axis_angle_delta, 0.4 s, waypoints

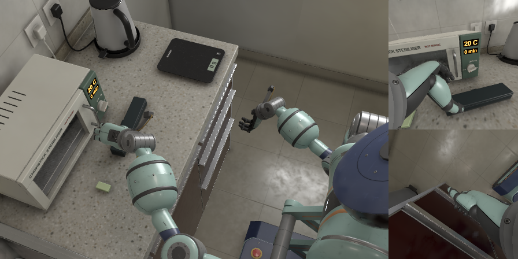R 490 -504 549, 94 -1 -35, -34 -6 -94, 0, tips 65 96 80, 23 80 105, 5 84 111, -13 78 106. L 756 -91 891, 21 -44 -87, -98 -16 -15, 70, tips 15 -5 124, 21 -89 125, 4 -90 125, -12 -90 122. Camera 223 455 1987, 24 -49 -84, -93 -36 -5

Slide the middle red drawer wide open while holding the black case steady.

right position: 5.3 0.1 -0.6; rotation: -0.04 0.23 -0.97 0.5; thumb: 0.0 0.0 0.0; index: 0.0 0.1 0.1; middle: 0.0 0.0 0.0; ring: 0.0 0.0 0.0
left position: 0.2 -1.7 -4.3; rotation: 0.65 -0.66 -0.37 0.1; gripper: 7.0; thumb: 0.0 0.0 0.0; index: 0.0 0.0 0.0; ring: 0.0 0.0 0.0
